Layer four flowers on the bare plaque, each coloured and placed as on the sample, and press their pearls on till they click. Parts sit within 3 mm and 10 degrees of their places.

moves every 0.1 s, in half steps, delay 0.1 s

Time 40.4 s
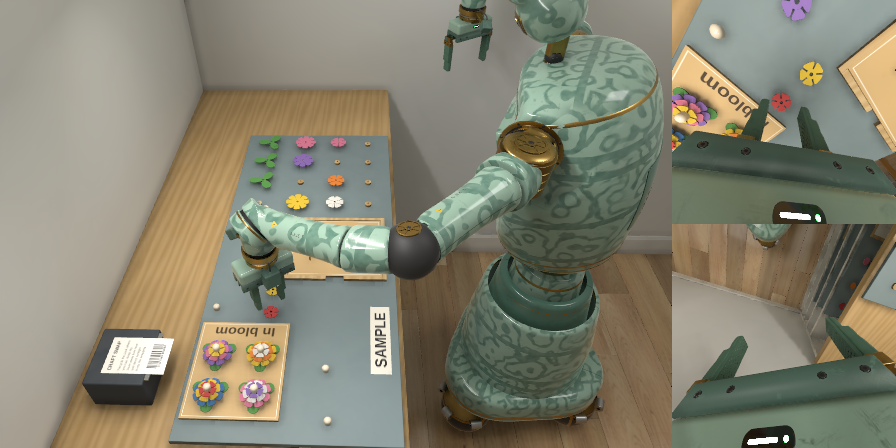C543 R587681604500600500411500454110e650640636 L460721430500600500586500551041e526655400

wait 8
L500498500
hold
hold
L502510496500502500500
L502520494502504502500
L500520494502506502500
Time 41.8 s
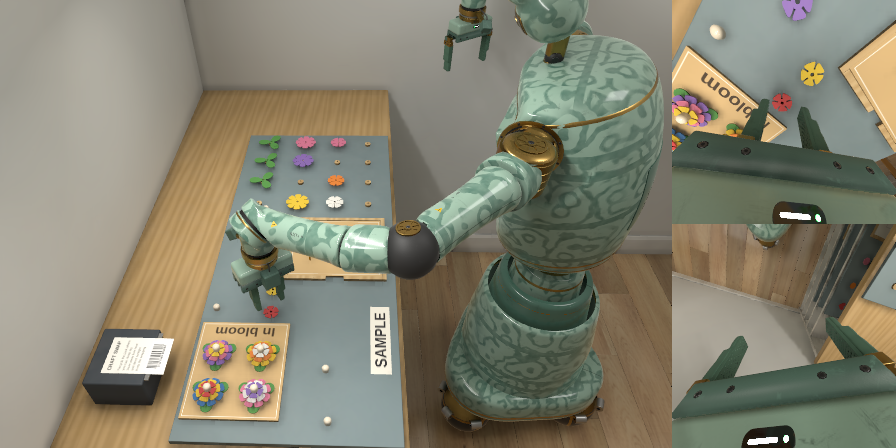C543 R587681604500600500411500454110e650640636 L460722430500600500586500551041e526655400

L500516496
L500516498500502500500
L502518498
L502514500
L500506500
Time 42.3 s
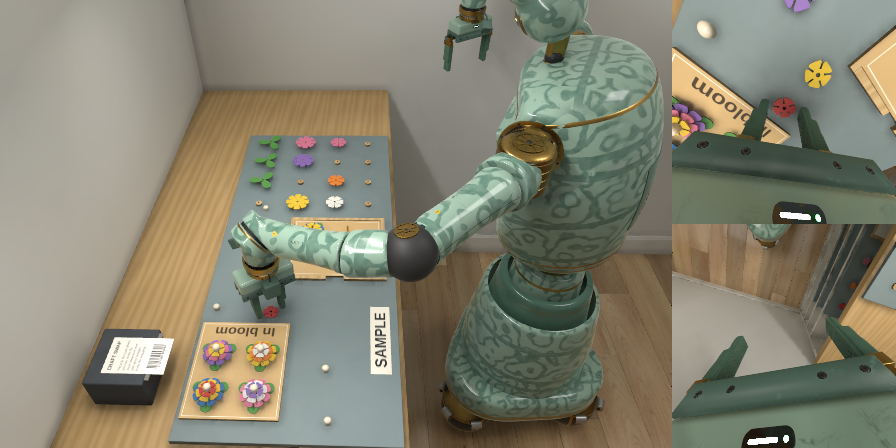C543 R587681604500600500411500454110e650640636 L459727429500600500588500548041e526657400

L500502500
hold
hold
L502500500500500500486
hold
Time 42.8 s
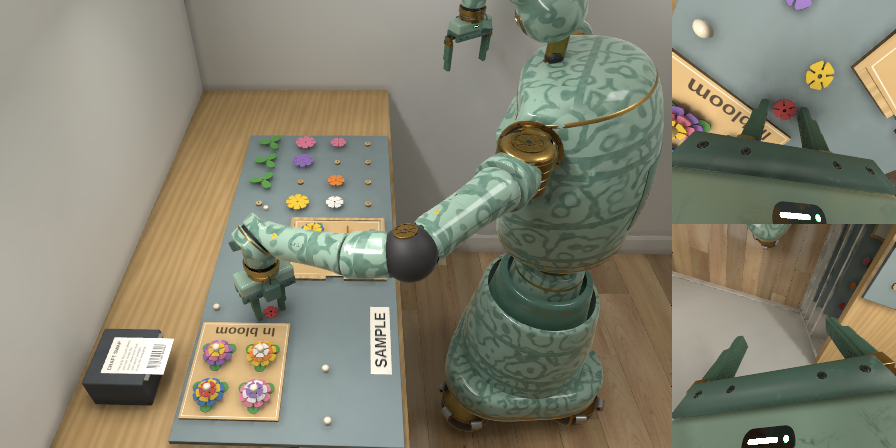C543 R587681604500600500411500454110e650640636 L459728429500600500588500548041e525657401

hold
hold
L500496500500500500496
L500482500
L502466504
L512448529e502480498
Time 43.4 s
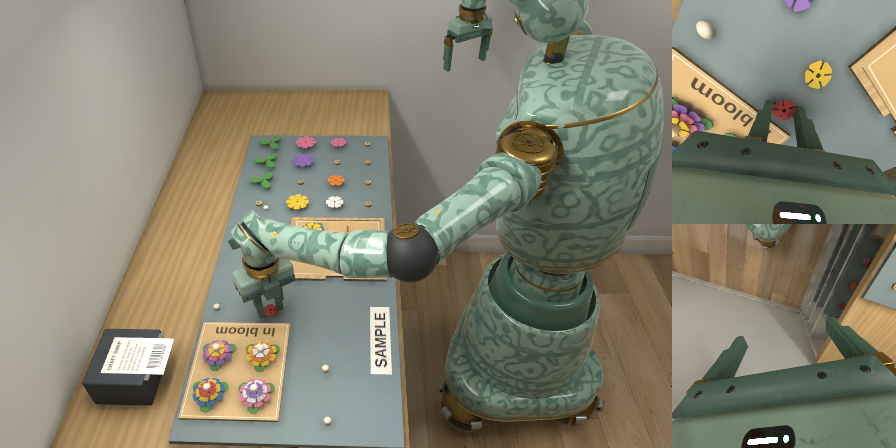C543 R587681604500600500411500454110e650640636 L459726429500600500588500548030e526657400

L521436559500498500500
L530450582500496500500
L538474595
L538490601500496498500
L538496603
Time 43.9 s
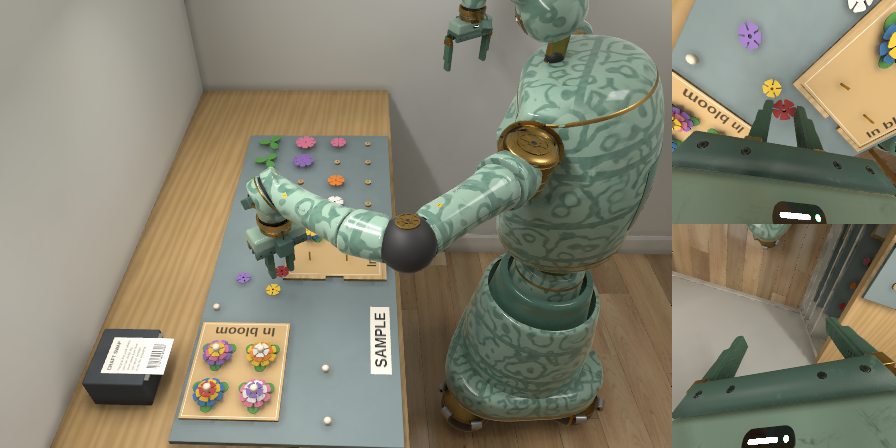C543 R587681604500600500411500454110e650640636 L466715448499600500587501550030e525653402

L538498605500496500500e471484540
L538500603
L538502597500496500500
L535506590
L528510572502498500500
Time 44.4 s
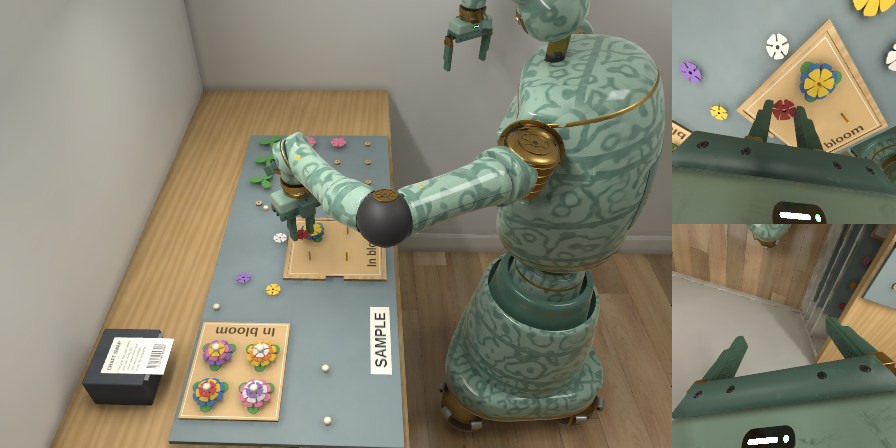C543 R587681604500600500411500454110e650639636 L476715476499600499584501553030e516650413

L520514555502498500500
L515514535502498500500
L508510521500498500500
hold
L502500502
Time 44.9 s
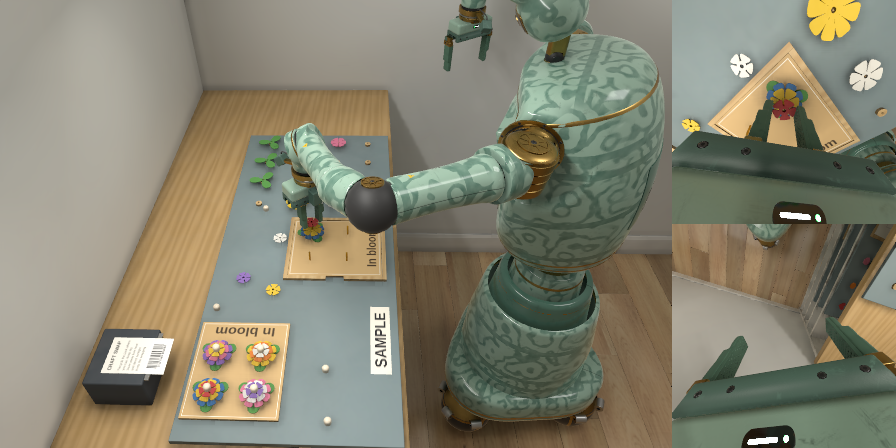C543 R587681604500600500411500454110e650639636 L481718487500600500584500555030e512650422

hold
hold
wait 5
L500502500502500496500
L500506500502500494500
L500508500
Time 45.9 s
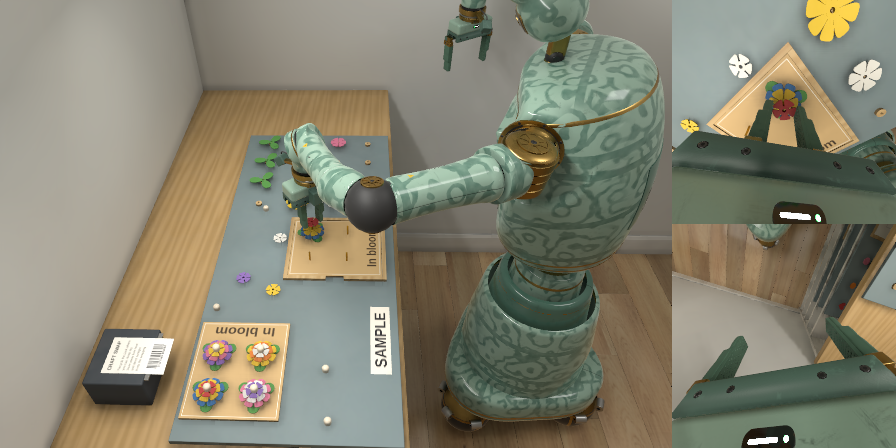C543 R587681604500600500411500454110e650639636 L481719487500600500584500555030e512650422

L500508500500500498500
L500510500
L502514500
L502514498
L500510498
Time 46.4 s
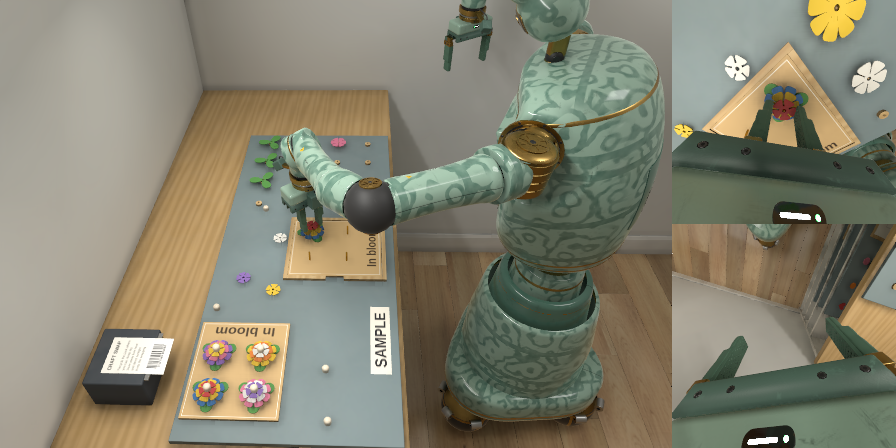C543 R587681604500600500411500454110e650639636 L480721487503600500584497555030e511652423

L500504500
hold
hold
hold
L502500500500500500510
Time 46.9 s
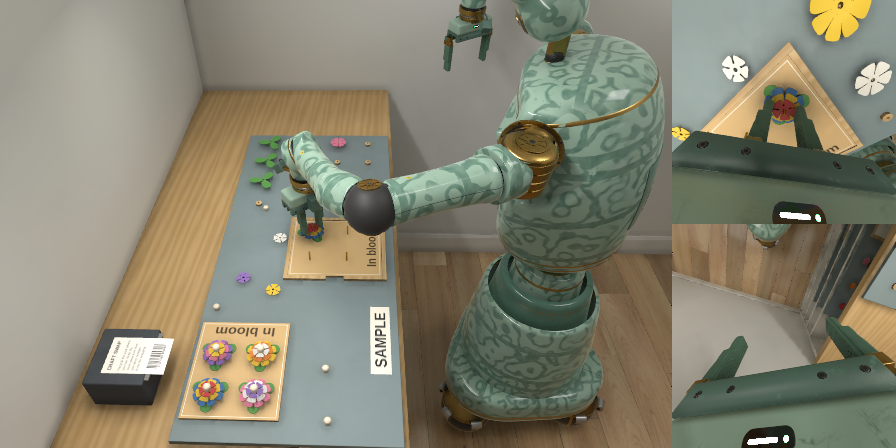C543 R587681604500600500411500454110e650639636 L480723487503600500584497555030e511652423

L500500500500500500508
hold
hold
L502488498
L502468498
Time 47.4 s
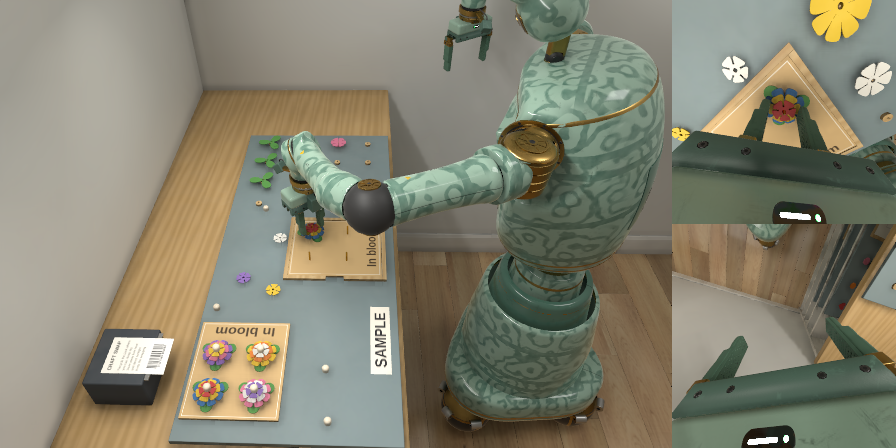C543 R587681604500600500411500454110e650639636 L480723487503600500584497555038e511652423

L500444500
L500422502
L502418500
L502430500e506462498
L500448500
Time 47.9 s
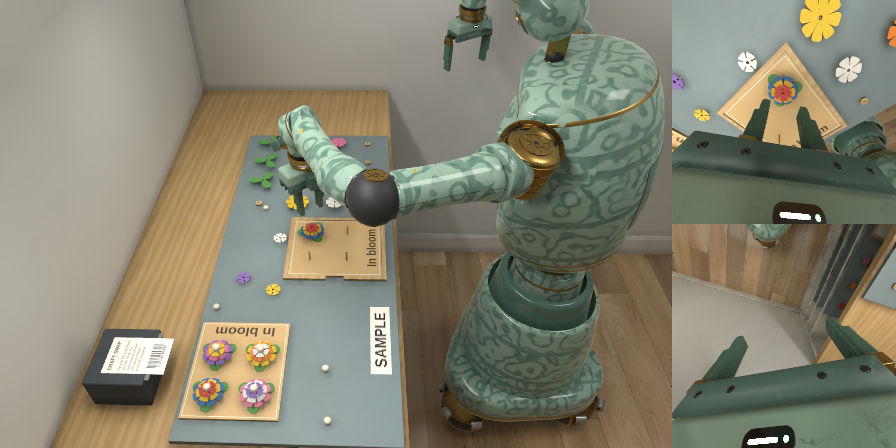C543 R587681604500600500411500454110e650639636 L481706487503600501584497555038e512646422

L500466500
L500482500
hold
L500498500
hold
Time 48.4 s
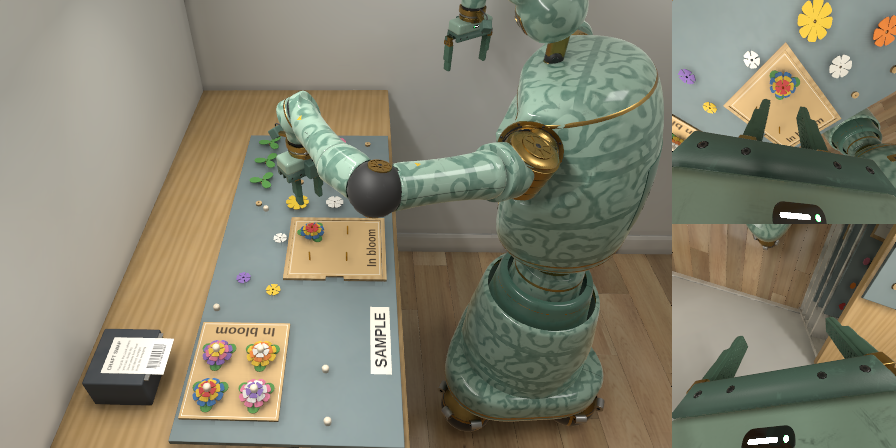C543 R587681604500600500411500454110e650640636 L480700487503600500583497555038e513642422

hold
B501502503
B505506514
L500500498 B509512530
B513518545
B516523556
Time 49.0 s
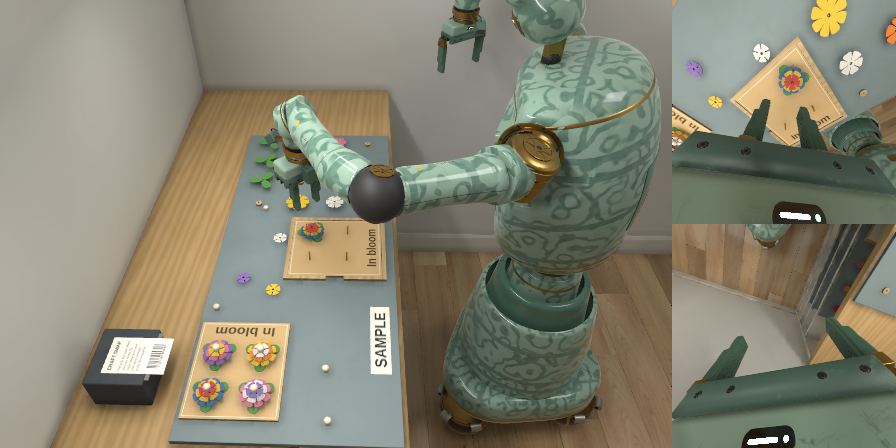C543 R579681601499600500413499450110e641640635 L478699479503600500581498559038e513642415

B518527565
B519529570
B519529571
B518527567
B517524559
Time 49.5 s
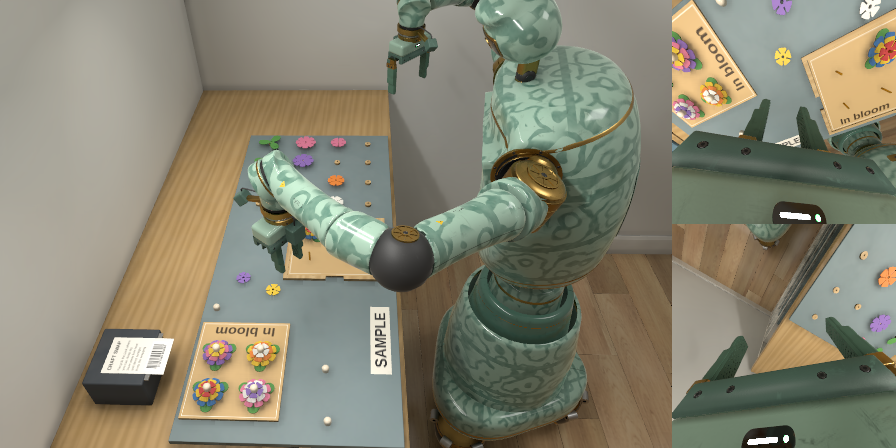C543 R541681575500600500428500431110e592640624 L471700432503600501565497576038e521642379

B514520548
B510515535
B506508520
hold
hold
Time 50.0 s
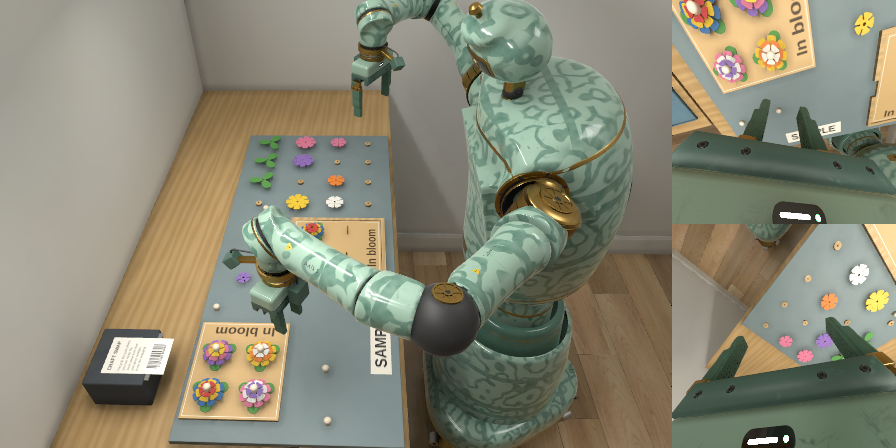C543 R519681553500600500440500420110e562640610 L473700401503600502552497586038e531642357

hold
hold
hold
R500506500e492516501 L502496502
R500514500e488530503 Le500506496
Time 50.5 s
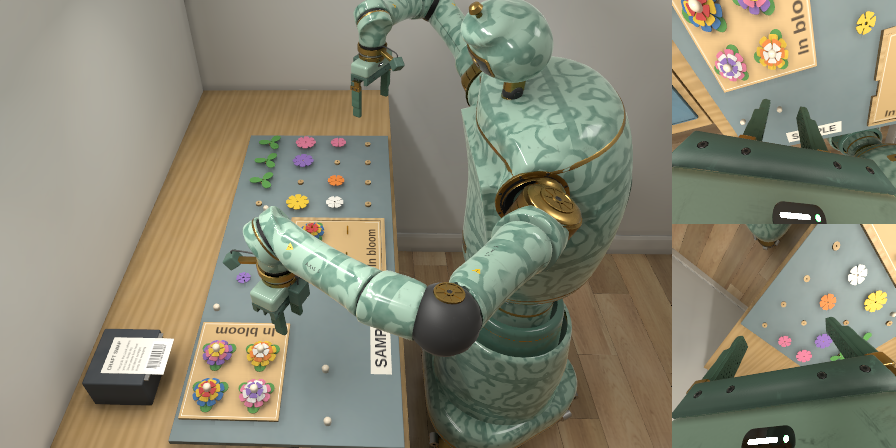C543 R519681553500600500440500420110e562640609 L474700401503600502552497586038e531642357

R500524500e488542503 L500498500e498514496
R500528500e486550503 Le498520496
R500532500500500498500e484554503 L500496500e498522494
R500534500e484552503 Le498522496
R502536500e486554503 Le496522494
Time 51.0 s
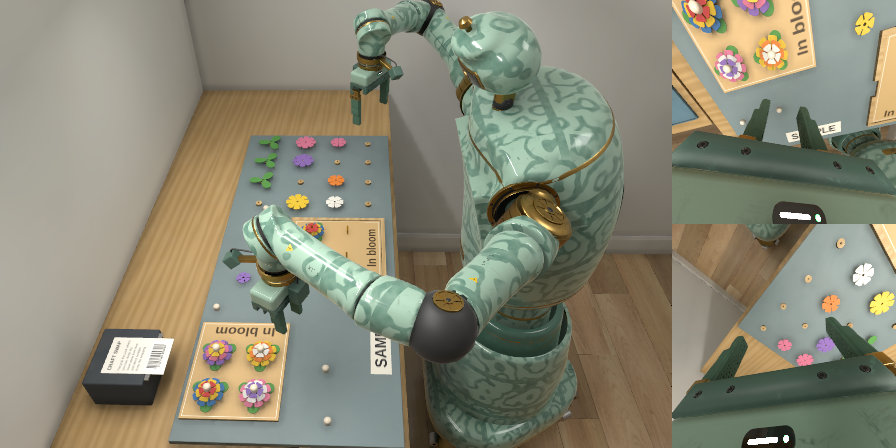C543 R519688553500600500440500420110e559651610 L473699402502600502552497586038e530645356

R502532500e488548503 L500500500e496520496
R502526500e490542503 Le496518498
R502518498e492532503 L500500500
R502510500500500502500e496522502 L500502500e498508500
R504502500e498512502
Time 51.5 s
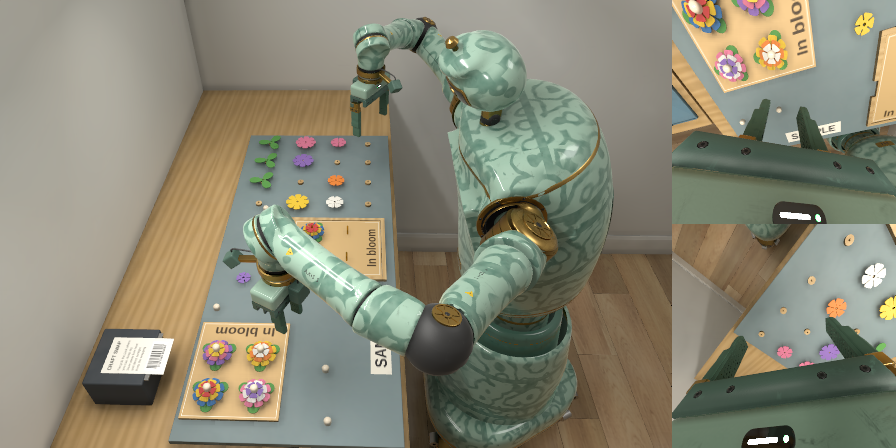C543 R519696553500600500440500420110e556663611 L473699402502600501552497586038e530650355

L502502500
hold
hold
hold
R475510494500510500460
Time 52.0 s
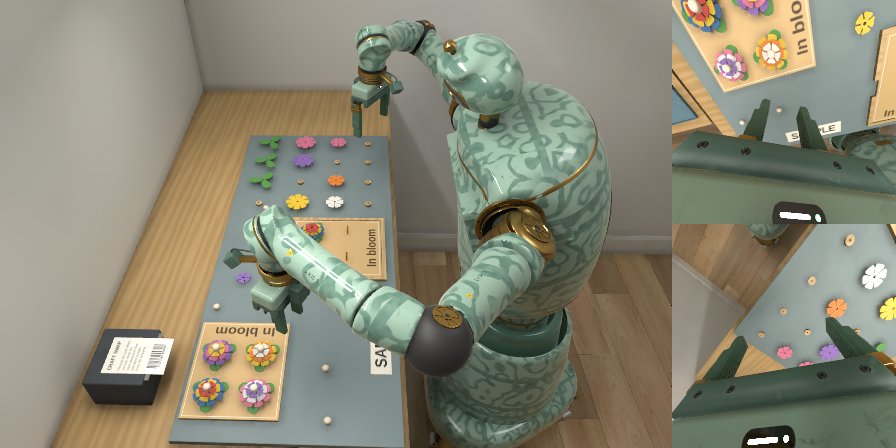C543 R519696553499600500440500420110e555665611 L474699402503600501552497586038e529651355

R447518488500522500460
R423524484500530500470
R410528481500532500500
R404530477500534500500
R402532478500534502500
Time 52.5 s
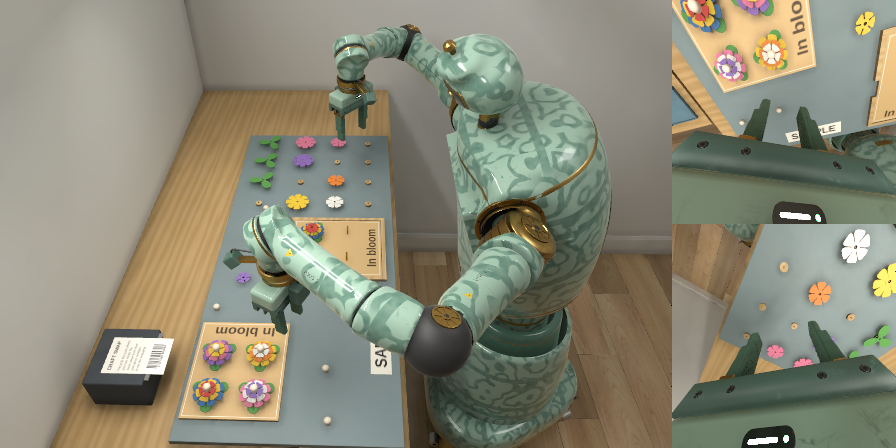C543 R504701550501600500425500434066e544666606 L474700402503600501552497586038e529651355

R402532480500534502500
R404532479500534502500
R404530477500534504500
R402528478502534504500
R400528480502534502500
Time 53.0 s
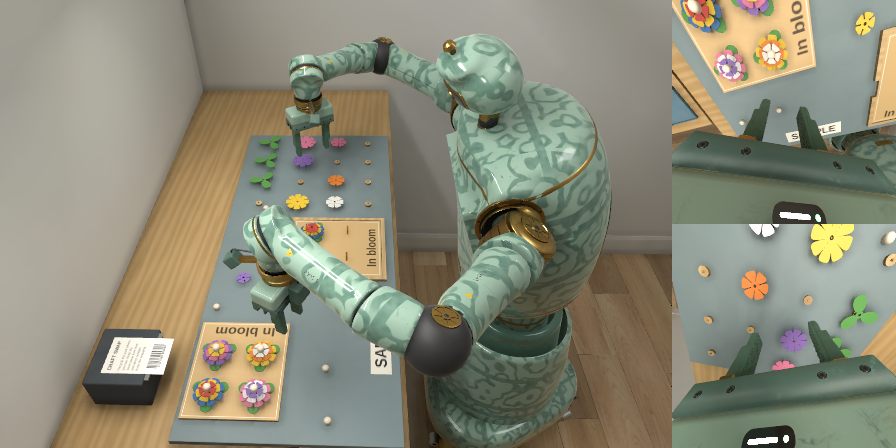C543 R478709544501600499408501461066e526670595 L474700402503600501552498586038e529651355

R402526480500534502500
R408520479500534504500
R414516481500534504500
R429518483500532504500
R447522488500528502500
